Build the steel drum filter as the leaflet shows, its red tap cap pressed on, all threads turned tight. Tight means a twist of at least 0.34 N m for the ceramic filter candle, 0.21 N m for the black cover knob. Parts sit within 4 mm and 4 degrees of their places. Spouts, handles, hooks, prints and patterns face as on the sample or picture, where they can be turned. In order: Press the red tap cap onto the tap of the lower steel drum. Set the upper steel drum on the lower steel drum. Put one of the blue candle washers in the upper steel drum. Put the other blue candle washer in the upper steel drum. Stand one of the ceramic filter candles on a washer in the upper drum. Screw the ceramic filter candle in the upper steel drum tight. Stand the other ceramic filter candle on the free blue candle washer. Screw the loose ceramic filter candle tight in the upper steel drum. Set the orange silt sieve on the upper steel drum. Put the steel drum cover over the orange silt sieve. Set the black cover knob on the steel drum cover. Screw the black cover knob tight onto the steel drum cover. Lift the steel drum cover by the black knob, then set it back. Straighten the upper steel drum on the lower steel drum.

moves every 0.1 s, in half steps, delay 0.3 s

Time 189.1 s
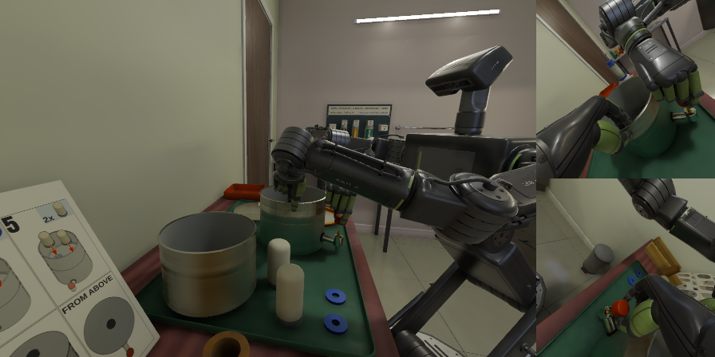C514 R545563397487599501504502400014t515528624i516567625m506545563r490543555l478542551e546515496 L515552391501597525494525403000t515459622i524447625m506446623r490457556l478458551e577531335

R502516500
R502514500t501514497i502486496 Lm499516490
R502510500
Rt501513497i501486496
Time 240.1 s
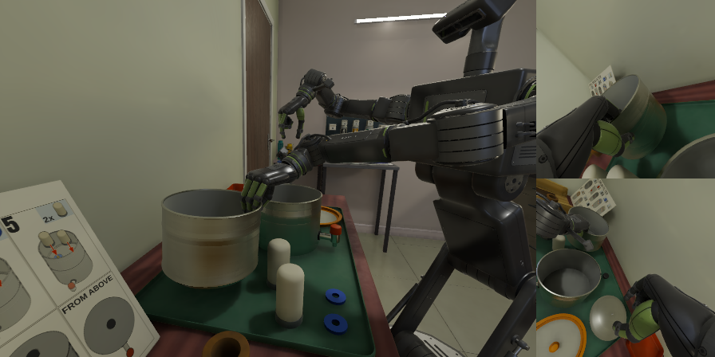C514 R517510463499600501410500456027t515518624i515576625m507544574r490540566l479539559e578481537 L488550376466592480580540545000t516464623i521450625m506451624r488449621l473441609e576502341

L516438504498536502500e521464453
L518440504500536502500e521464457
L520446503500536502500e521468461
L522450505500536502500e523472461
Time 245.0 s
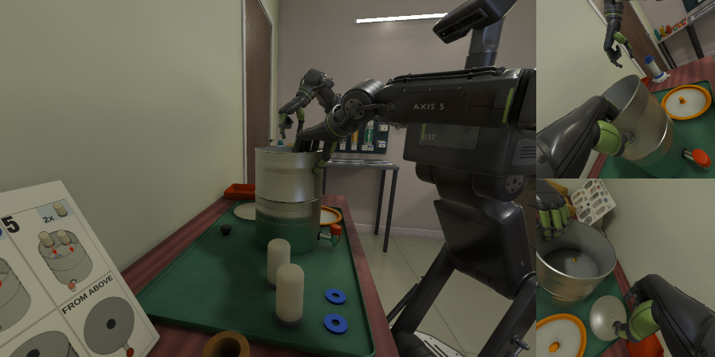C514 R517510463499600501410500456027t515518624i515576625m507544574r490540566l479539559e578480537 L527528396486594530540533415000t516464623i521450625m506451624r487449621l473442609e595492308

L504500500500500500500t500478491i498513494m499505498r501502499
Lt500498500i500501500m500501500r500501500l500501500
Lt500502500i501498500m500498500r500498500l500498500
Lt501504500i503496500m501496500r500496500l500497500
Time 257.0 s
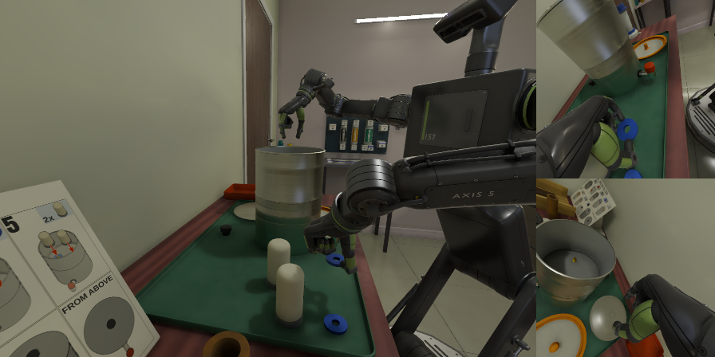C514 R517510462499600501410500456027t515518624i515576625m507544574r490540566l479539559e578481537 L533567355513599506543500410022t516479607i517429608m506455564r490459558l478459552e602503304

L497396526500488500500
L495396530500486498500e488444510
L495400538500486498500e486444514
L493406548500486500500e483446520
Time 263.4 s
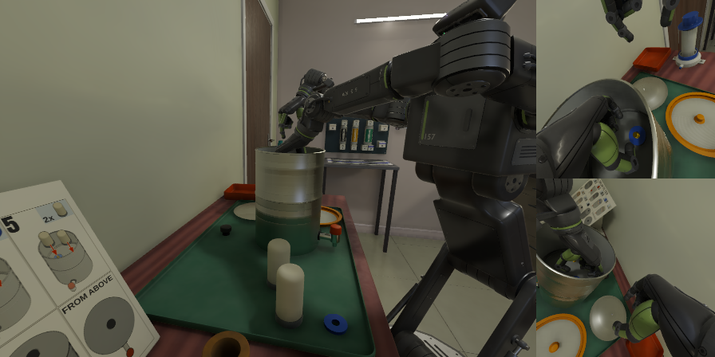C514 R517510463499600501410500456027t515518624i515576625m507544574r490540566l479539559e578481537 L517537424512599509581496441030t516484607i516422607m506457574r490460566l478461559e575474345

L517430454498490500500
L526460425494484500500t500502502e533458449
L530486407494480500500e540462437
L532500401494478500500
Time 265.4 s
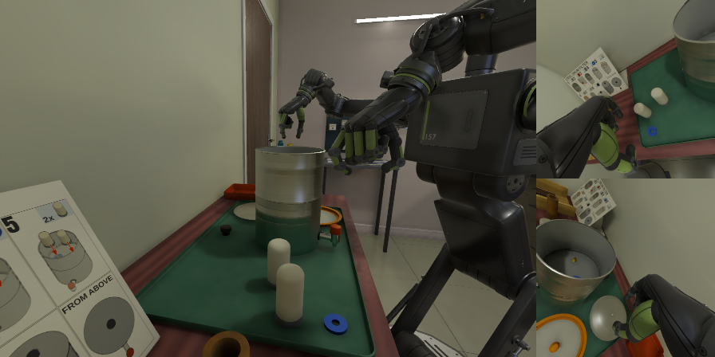C514 R518510462499600501410500456027t515518624i515576625m507544574r490540566l479539559e578481537 L540524343508599494599492513034t515487610i515419610m506457574r490460566l478461559e618458299

L480598495492476502500e441554522
L480602499492476502500e439574524
L478602499492476502500
L480598497494478502500
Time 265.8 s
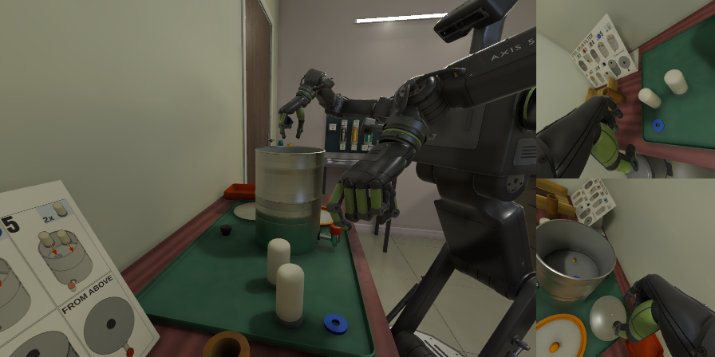C514 R517510462499600501410500456027t515518624i515576625m507544574r490540566l479539559e578481537 L538544335510599490594494534034t515487610i515419610m506457574r490460566l478461559e609465301

L480592499494478500500
L484576498494482500500e459552537
L490552498496488502500e473536527
L496526498498494502500e484518516
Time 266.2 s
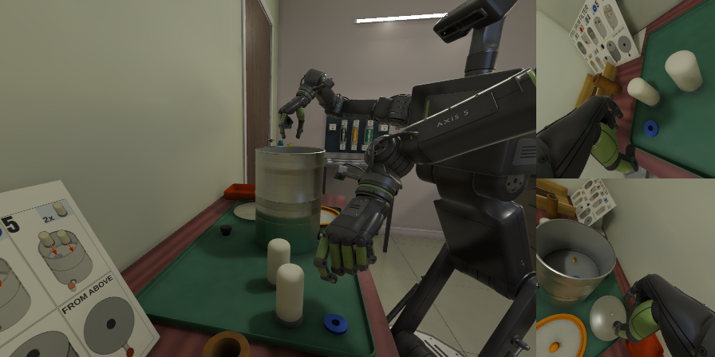C514 R517510462499600501410500456027t515518624i515576625m507544574r490540566l479539559e578481537 L533567335512598486586497550034t515487610i515419610m506457574r490460566l478461559e597480307

L502510498
hold
hold
hold
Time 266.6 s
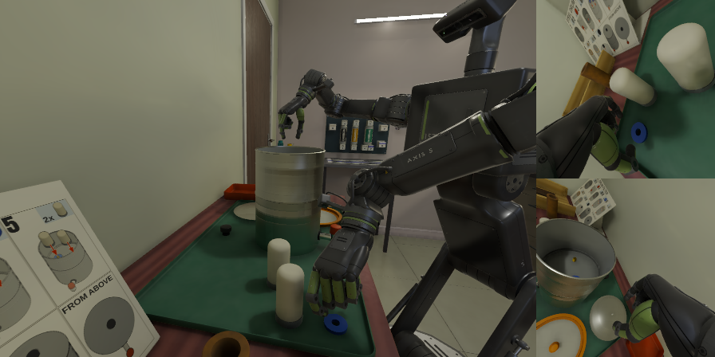C514 R517510463499600501410500456027t515518624i515576625m507544574r490540566l479539559e578481537 L530580334514598484581498559034t515487610i515419610m506457574r490460566l478461559e590489313

L502512500
L502526500
L502534500e496534506
L502536498e504542500
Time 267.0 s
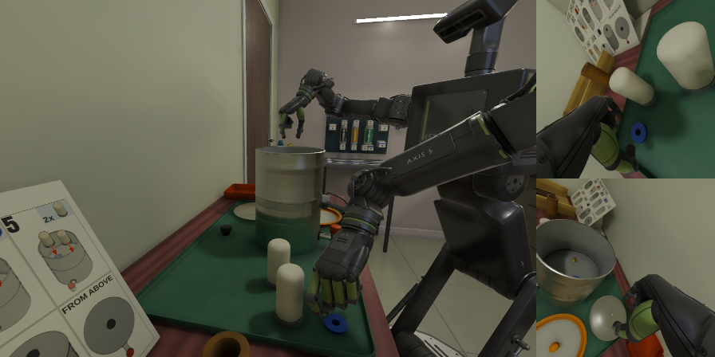C514 R517510463499600501410500456027t515518624i515576625m507544574r490540566l479539559e578481537 L530579334513598484581499559034t515487610i515419610m506457574r490460566l478461559e590488313

L504534498
L504526498
L502514500
L504508500500500500500i500500501
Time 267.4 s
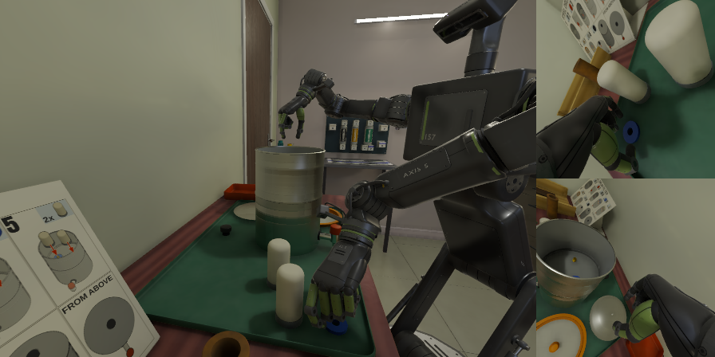C514 R517510463499600501410500456027t515518624i515576625m507544574r490540566l479539559e578481537 L530586335514598484581498559034t515487610i515419610m506457574r490460566l478461559e590495314

hold
hold
L504506500
L504504500
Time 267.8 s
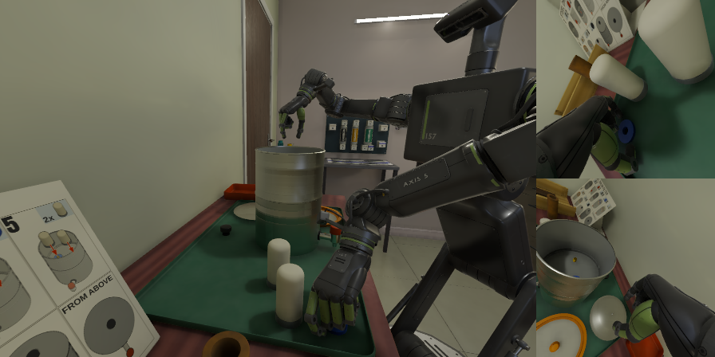C514 R518510463499600501410499456027t515518624i515576625m507544574r490540566l479539559e578481537 L530589334513598484581499559033t515486609i515419610m506457574r490460566l478461559e590498314

L504502500i500500502
Lt501495497i501506498
L504502500t502488497i502512498
hold
Lt502489499i501506499
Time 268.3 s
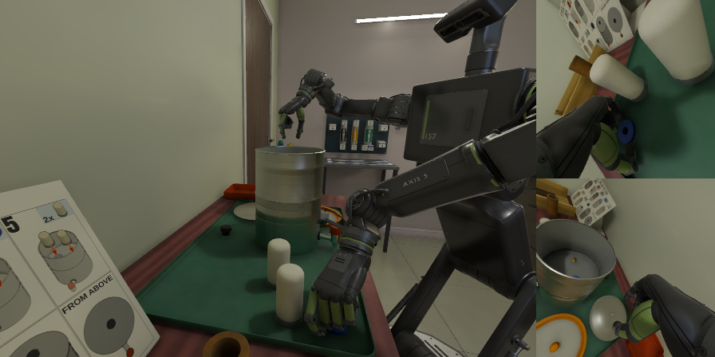C514 R517510462499600501410500456027t515518624i515576625m507544574r490540566l479539559e578481537 L530589334513598484581499559033t515487609i515420610m506457574r490460566l478461559e590497314

Lt500499500i500501499
Lt500501499i501504498m500500498r500500499l501500499
Lt500501498i501505498m500500497r500500497l501500497
Lt500498499i501506499m500500497
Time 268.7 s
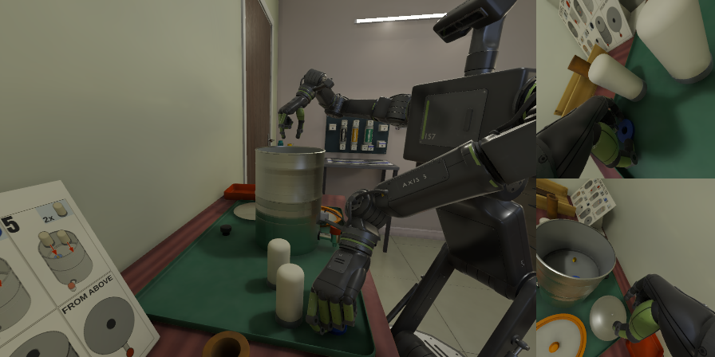C514 R517510463499600501410500456027t515518624i515576625m507544574r490540566l479539559e578481537 L530589334513598484581499559020t517478607i517429608m506457574r490460566l478461559e590498314

Lt500496499m500500497r500500497
Lm500500497r500500497l500500498
Lm500500497l500500498
Lm500500497r500500497l500499498
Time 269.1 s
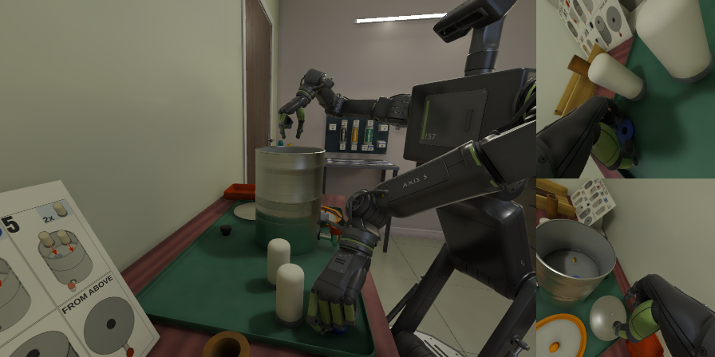C514 R517510463499600501410500456027t515518624i515576625m507544574r490540566l479539559e578481537 L530590334513598484581499559021t517479607i517430607m506457572r490460563l479461557e590498314

hold
Lm500500497r500499498l500499498
hold
hold
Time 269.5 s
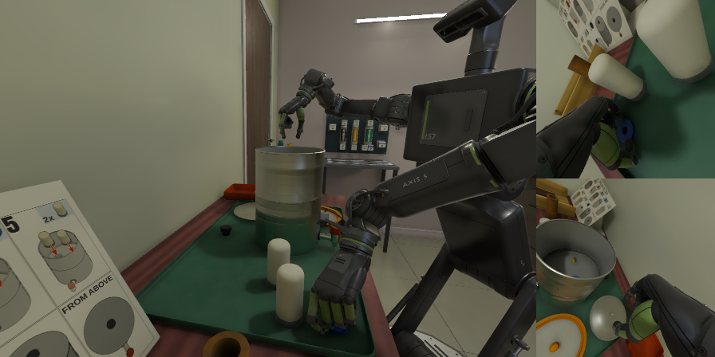C514 R517510463499600501410500456027t515518624i515576625m507544574r490540566l479539559e578481537 L530589334513598484581499559020t516479607i517430608m506456567r490460560l479460554e590498314

Lm500499499r500499499
L502500498
hold
L504502500
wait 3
L502490498
L502480498
L502464498
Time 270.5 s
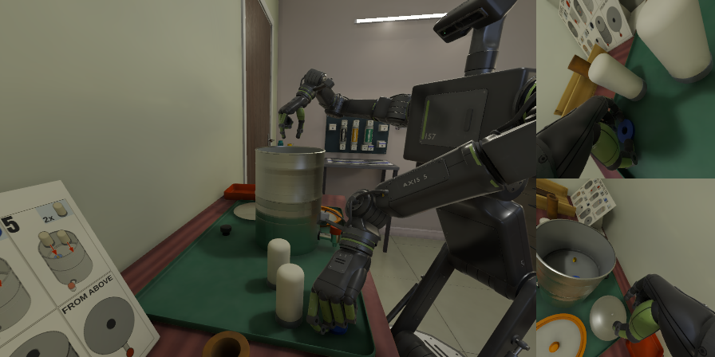C514 R517510463499600501410500456027t515518624i515576625m507544574r490540566l479539559e578481537 L530589334513598484581499559021t516479607i517430608m506456564r490458558l478459553e590498314

L506450500
L510426502500508500500e512452482
L518408504500518498500e523436473
L524398505500524496500e533432469
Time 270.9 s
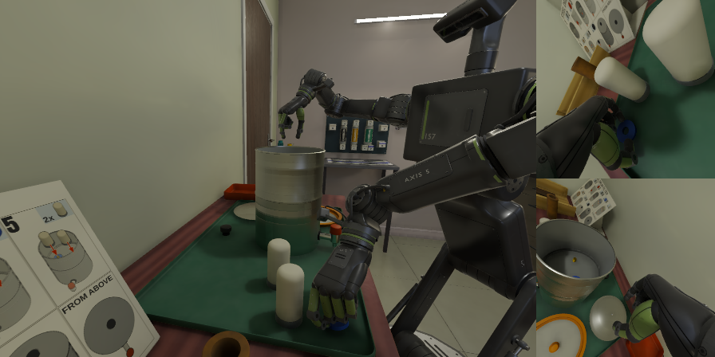C514 R517510462499600501410500456027t515518624i515576625m507544574r490540566l479539559e578481537 L530586334513598484581499559020t517478607i517430608m506456564r490458558l478459553e591495313

L526396505500526496500
L528398505500526496500
L526398505500526496500
L524398511500528496500e542446481
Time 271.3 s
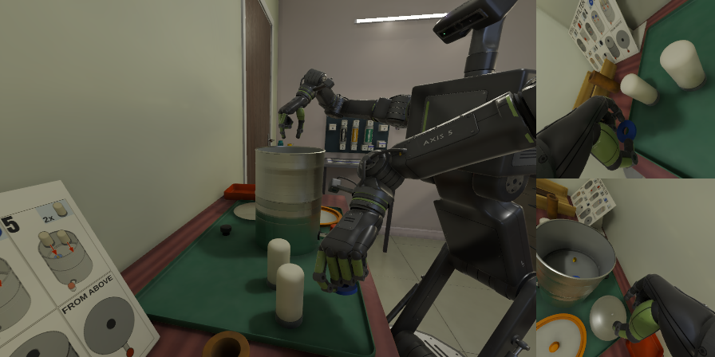C514 R517510463499600501410500456027t515518624i515576625m507544574r490540566l479539559e578481537 L533567335512598482587498549020t517478607i517430608m506456564r490458558l478459553e596483307

L520398519500530496500e538444489
L511400532502532496500e528448497
L503406546502534494500
L492416560500536494500
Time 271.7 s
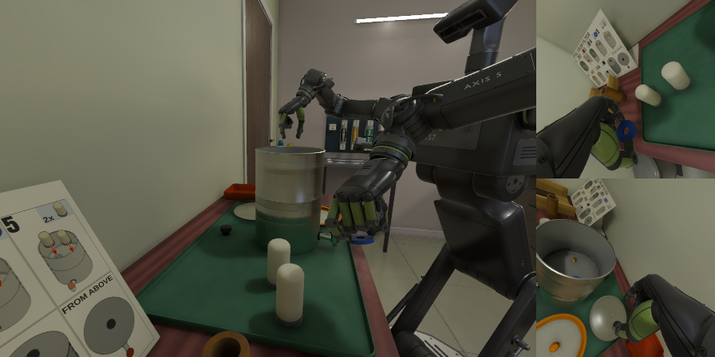C514 R517510462499600501410500456027t515518624i515576625m507544574r490540566l479539559e578481537 L538545337511597480595496531020t517478607i517430608m506456564r490458558l478459553e606471301

L480430573500536496500
L470444583500534496500
L464460587500532496500e451478551
L460472591500530496500e445484559
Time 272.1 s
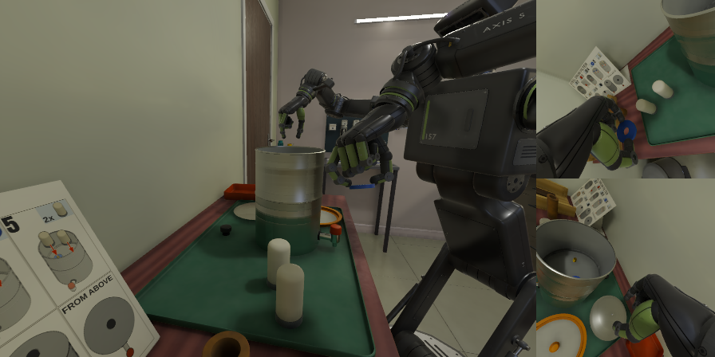C514 R518510462499600501410500456027t515518624i515576625m507544574r490540566l479539559e578481537 L538526347508597478600493506020t517478607i517430608m506456564r490458558l478459553e609461303

L456478591500528498500e444492563
L456484591502526498500e446500565
L456486591502526498500e448506567
L456484591502526498500e450510571
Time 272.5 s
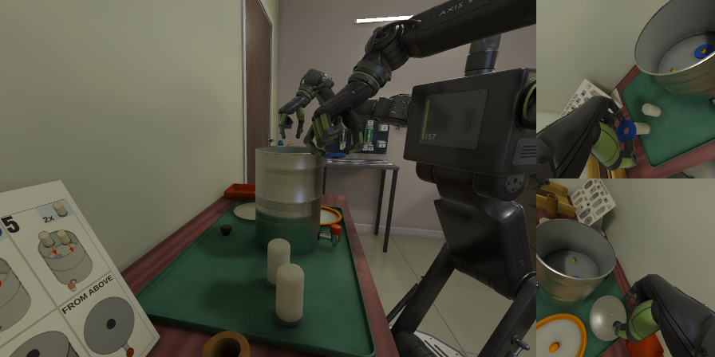C514 R517510463499600501410500456027t515518624i515576625m507544574r490540566l479539559e578481537 L530516365506597476598489481020t517478607i517430608m506456564r490458558l478459553e599456314

L456484589500526498500e452512575
L456488589500528498500e454516581
L458494587502526498500e458522581
L470526563502518500500e467532559
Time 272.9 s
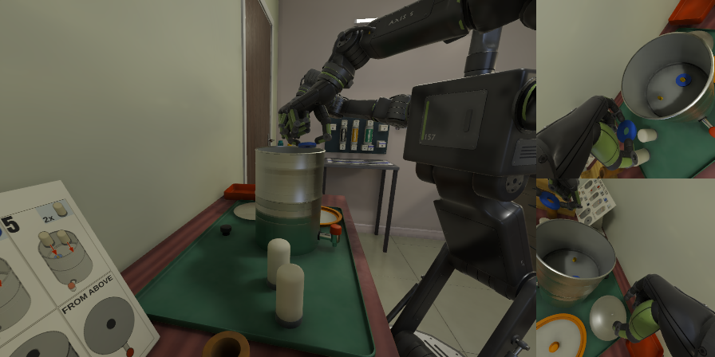C514 R517510463499600501410500456027t515518624i515576625m507544574r490540566l479539559e578481537 L519513386503597475592487462020t517478607i517430608m506456564r490458558l478459553e588457329

L485558534500510502500e477538531
L496576510500506502500e484540508
L502578500e488538500
L502564496
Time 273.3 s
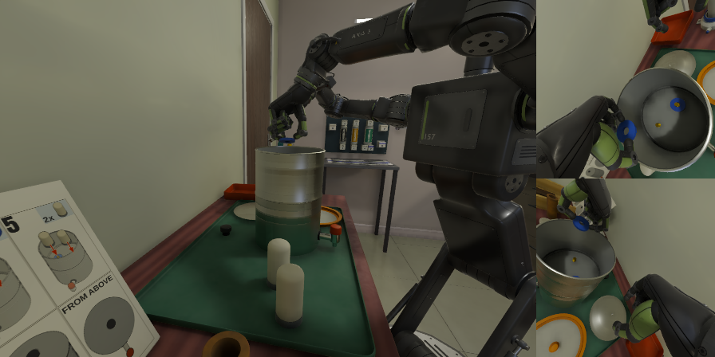C514 R517510463499600501410500456027t515518624i515576625m507544574r490540566l479539559e578481537 L510514404501597475583486446020t517478607i517430608m506455564r490458558l478459553e579461344

L502540498
L504518500
hold
hold
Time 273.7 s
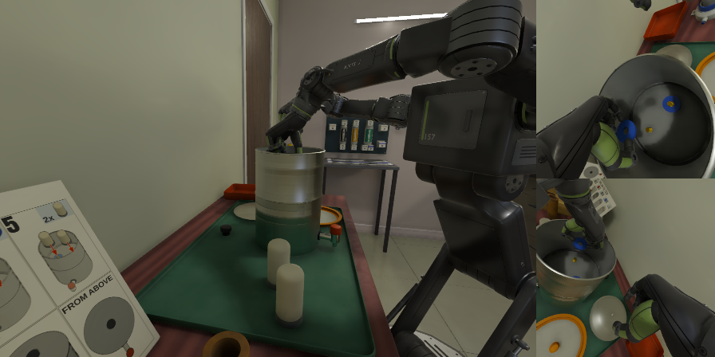C514 R517510462499600501410500456027t515518624i515576625m507544574r490540566l479539559e578481537 L509530405500597475582486444020t517478607i517430608m506455564r490458558l478459553e576469345

hold
hold
hold
hold
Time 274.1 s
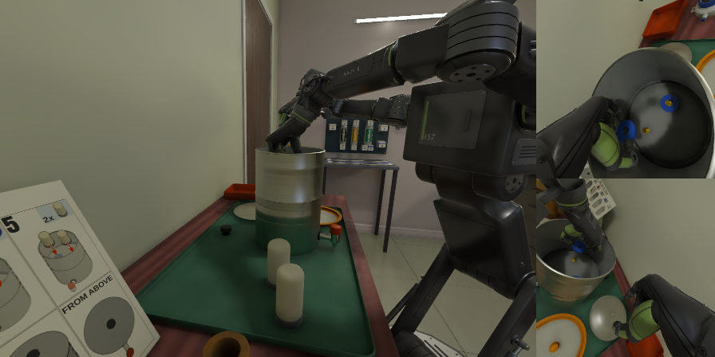C514 R517510463499600501410500456027t515518624i515576625m507544574r490540566l479539559e578481537 L509532405500597475582486444020t517478607i517430608m506455564r490458558l478459553e576470345

hold
L504496498
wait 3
L502512500
L502528500
L502546498
L500558498t501497498i500504499r500499499
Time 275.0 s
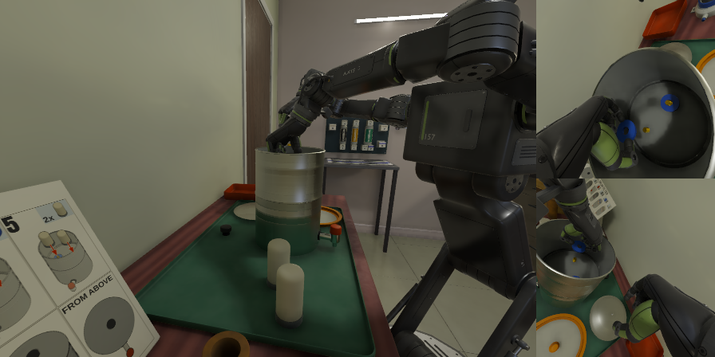C514 R517510463499600501410500456027t515518624i515576625m507544574r490540566l479539559e578481537 L509532405500597475582486444020t517478607i517430608m506455564r490458558l478459553e576470345

L502552498e492528508
L502540498e494516510
L502530498t500498499e496516506
L504526498t499500499i500503499m500500501r500500501
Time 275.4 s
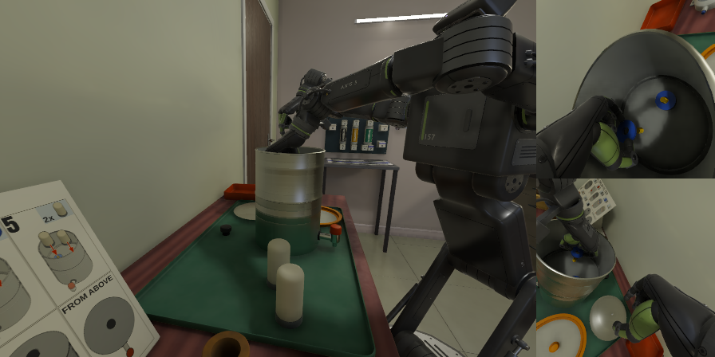C514 R517510463499600501410500456027t515518624i515576625m507544574r490540566l479539559e578481537 L508542405500597475582486444020t517478607i517430608m506455564r490458558l478459553e575475345

L504522498m500500502r500501502l500500501
L504520498m500501503l501500502
L502512498t500498500i501503499r500501502
hold
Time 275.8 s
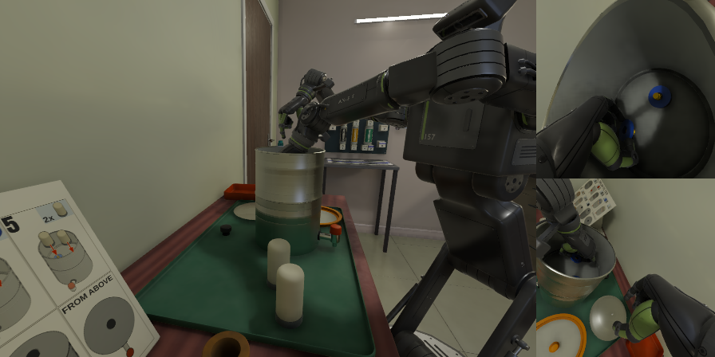C514 R518510463499600501410500456027t515518624i515576625m507544574r490540566l479539559e578481537 L508549405500597475582486444020t518478606i517430608m506455565r490458557l478459552e574479346

Lt500497500
Li500503501m500499499r499499499l500500499
Lt500497499m500499498
Lr500499498l500500498
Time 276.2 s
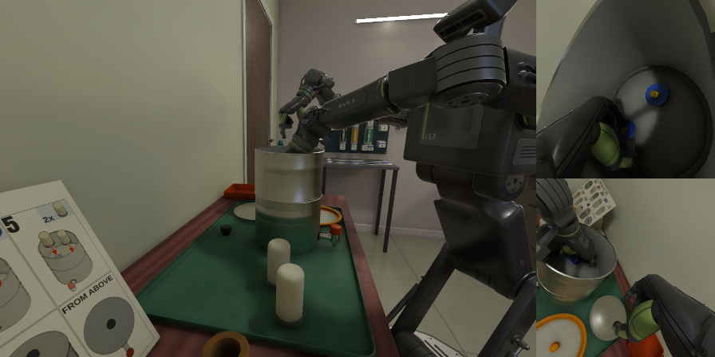C514 R518510463499600501410500456027t515518624i515576625m507544574r490540566l479539559e578481537 L508551405499597476582487444018t517478606i518433606m506456567r490459560l479459554e574480346

L502504498m500500498
hold
L502502498
hold
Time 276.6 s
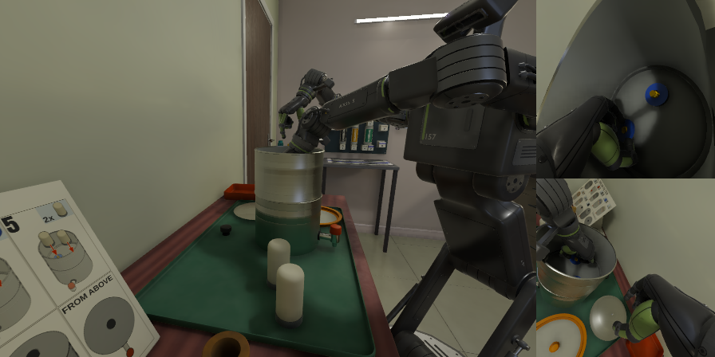C514 R518510463499600501410500456027t515518624i515576625m507544574r490540566l479539559e578481537 L508551405499597476582487444017t517477607i518435605m506455566r490458559l478459553e574480346

L504502498t499500500i499497502m500500502r500500501l500500501
Lt498504500i499491502m500500506r500501502l501502503
Lt498507501i498488502m500502508r500502507l500500504
Lt499507500i498487502m500501507l500501503
